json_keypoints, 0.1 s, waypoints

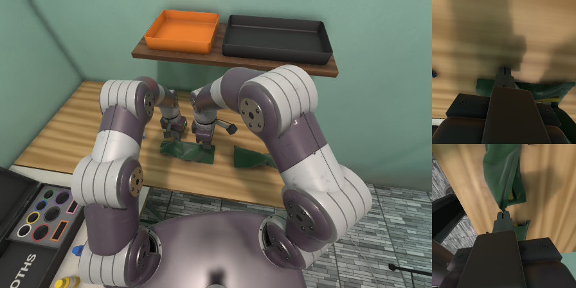R 403 -12 876, 0 1 -100, 96 -27 0, 2. L 525 114 774, -1 0 -100, -34 -94 1, 2. Base. Head -6 56. Camera 13 -7 1460, 55 -6 -83, -10 -100 0
{"right": {"points": [402.2, -13.2, 995.6, 392.1, -9.4, 875.6, 413.3, -15.2, 875.6]}, "left": {"points": [525.4, 114.4, 893.6, 520.7, 103.5, 773.7, 528.3, 124.3, 773.5]}, "base": [0.0, 0.0, 0.000], "head": [-0.099, 0.980]}

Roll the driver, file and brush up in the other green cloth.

{"right": {"points": [402.0, -12.8, 995.9, 392.7, -9.3, 875.9, 412.0, -14.6, 875.9]}, "left": {"points": [521.5, 123.5, 913.7, 516.8, 113.8, 793.8, 523.8, 132.6, 793.7]}, "base": [-0.1, -0.2, 0.000], "head": [-0.082, 0.975]}
